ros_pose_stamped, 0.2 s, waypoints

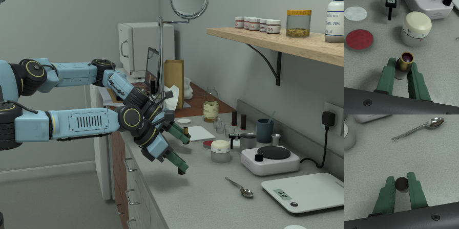R 589 246 67, 51 49 -71, 69 -72 0, 21. L 491 459 59, 78 22 -59, 27 -96 0, 20. Camera 1072 -652 517, -47 83 -29, 87 49 -2
right_pose: {position: {x: 0.5887, y: 0.2463, z: 0.0666}, orientation: {x: -0.858, y: -0.343, z: -0.355, w: 0.141}}
right_gripper: {position: 0.0205}
left_pose: {position: {x: 0.4910, y: 0.4588, z: 0.0592}, orientation: {x: -0.882, y: -0.123, z: -0.451, w: 0.064}}
left_gripper: {position: 0.0200}

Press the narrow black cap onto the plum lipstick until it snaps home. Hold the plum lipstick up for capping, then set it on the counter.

right_pose: {position: {x: 0.5857, y: 0.2494, z: 0.0669}, orientation: {x: -0.858, y: -0.343, z: -0.355, w: 0.141}}
right_gripper: {position: 0.0012}
left_pose: {position: {x: 0.4920, y: 0.4538, z: 0.0592}, orientation: {x: -0.882, y: -0.122, z: -0.451, w: 0.064}}
left_gripper: {position: 0.0000}
